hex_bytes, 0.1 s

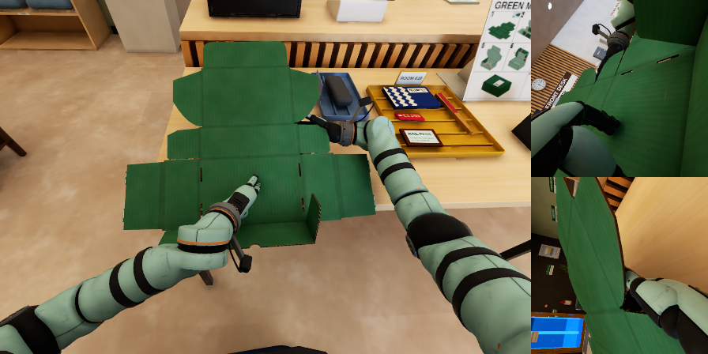R 87 390 457, -87 -31 -39, -50 55 67, 0, tips 54 81 67, 19 68 88, 4 70 94. L -31 476 297, -4 87 49, -52 40 -76, 81, tips 13 14 102, 18 -88 105, 3 -88 105. Base. Head -8 39. Camera 1275, 2 79 61, 100 -3 0

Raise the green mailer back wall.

7DF80A8027E177D794FFF8008008008008008008008008008007EC8117758818020008057F0801800800800800800800800800800800800
